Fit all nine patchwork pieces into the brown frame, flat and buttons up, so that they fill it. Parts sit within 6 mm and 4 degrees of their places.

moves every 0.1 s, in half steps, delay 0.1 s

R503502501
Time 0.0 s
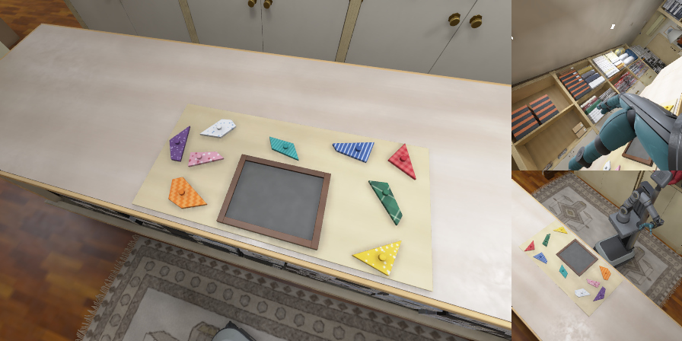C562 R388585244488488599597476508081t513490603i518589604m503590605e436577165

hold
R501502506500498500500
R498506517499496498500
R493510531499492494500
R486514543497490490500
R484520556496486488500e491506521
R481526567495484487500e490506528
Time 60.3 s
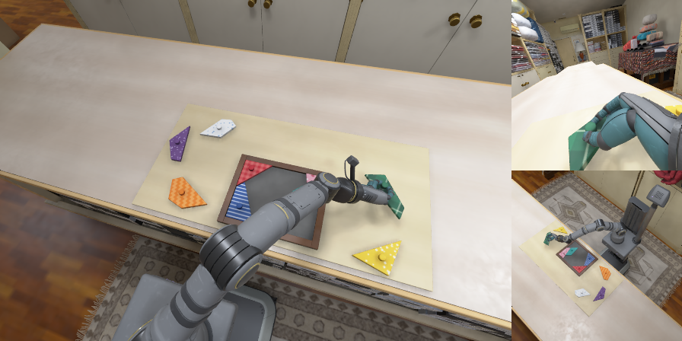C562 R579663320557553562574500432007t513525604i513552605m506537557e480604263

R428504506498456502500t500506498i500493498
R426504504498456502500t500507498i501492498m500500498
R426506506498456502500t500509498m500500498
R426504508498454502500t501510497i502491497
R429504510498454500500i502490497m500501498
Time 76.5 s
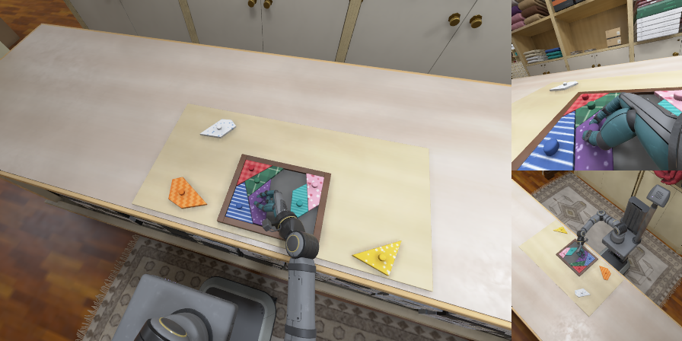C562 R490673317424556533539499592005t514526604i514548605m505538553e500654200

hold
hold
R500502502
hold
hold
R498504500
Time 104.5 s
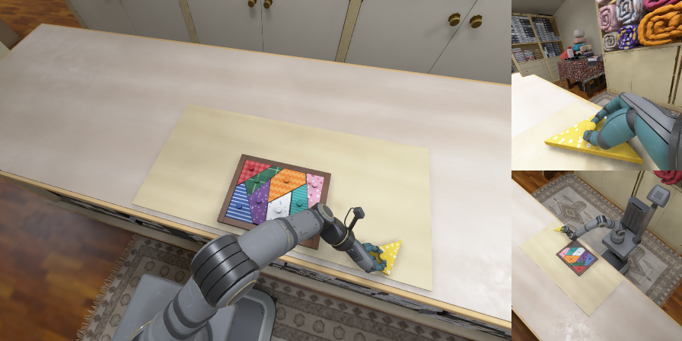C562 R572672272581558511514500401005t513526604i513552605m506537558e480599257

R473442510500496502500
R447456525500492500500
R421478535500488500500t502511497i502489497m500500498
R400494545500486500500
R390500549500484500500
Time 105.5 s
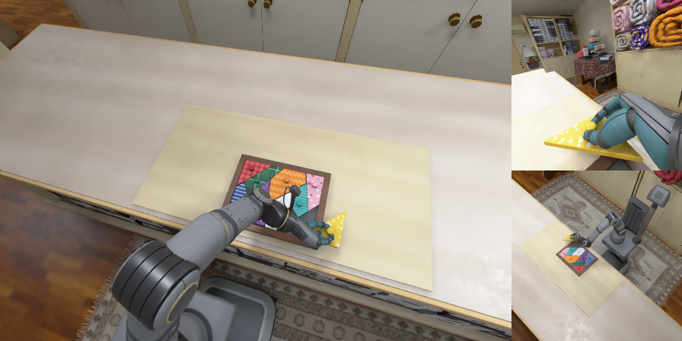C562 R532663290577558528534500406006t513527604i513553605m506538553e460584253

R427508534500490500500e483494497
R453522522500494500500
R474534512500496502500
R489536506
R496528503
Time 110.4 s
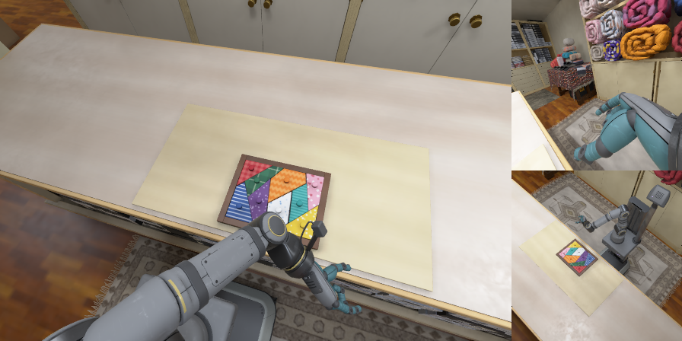C562 R540636251581558505505500400043t512501605i513577606m505537562e446575229

R503498495
hold
hold
hold
hold
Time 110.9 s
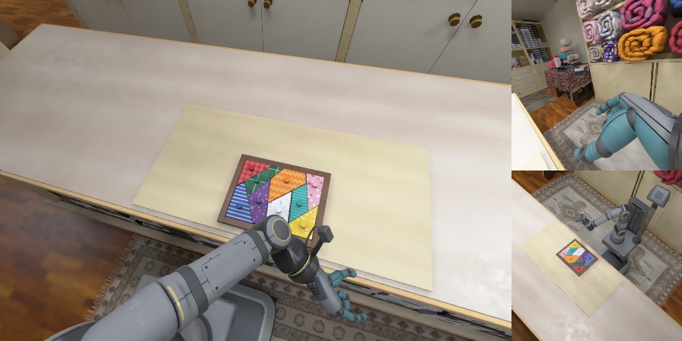C562 R540635249582558504504500400043t512501605i513577606m505537562e446575229

hold
R502504502
hold
hold
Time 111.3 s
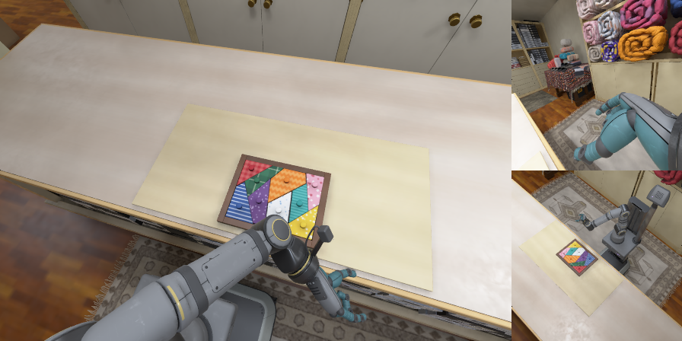C562 R540635249582558504504500400043t512501605i513577606m505537562e446575229

hold
hold
hold
hold
hold
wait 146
done
